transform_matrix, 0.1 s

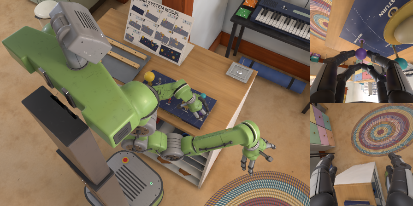R 378 -574 1076, 26 -33 -91, -96 6 -29, 126, tips 18 -74 147, 18 74 147, -18 74 147, -18 -74 147. L 478 -233 937, 35 -39 -85, 72 69 -2, 23, tips 18 18 146, 18 -21 145, -18 -5 145, -18 5 145. Base. Camera -215 -575 2260, 36 37 -85, 67 -74 -3
right matrix: -0.146 -0.955 0.258 0.378 -0.943 0.055 -0.329 -0.574 0.300 -0.291 -0.908 1.076; gripper: 0.126; thumb: 0.018 -0.074 0.147; index: 0.018 0.074 0.147; middle: -0.018 0.074 0.147; ring: -0.018 -0.074 0.147
left matrix: -0.592 0.724 0.355 0.478 0.607 0.690 -0.395 -0.233 -0.530 -0.018 -0.848 0.937; gripper: 0.023; thumb: 0.018 0.018 0.146; index: 0.018 -0.021 0.145; middle: -0.018 -0.005 0.145; ring: -0.018 0.005 0.145
base: 0.000 0.000 0.000

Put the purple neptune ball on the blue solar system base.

right matrix: -0.146 -0.955 0.257 0.378 -0.942 0.055 -0.330 -0.574 0.301 -0.290 -0.908 1.076
left matrix: -0.592 0.724 0.354 0.478 0.607 0.689 -0.395 -0.233 -0.531 -0.019 -0.847 0.937; gripper: 0.008; thumb: 0.018 0.002 0.139; index: 0.018 0.002 0.136; middle: -0.018 0.016 0.133; ring: -0.018 -0.016 0.133
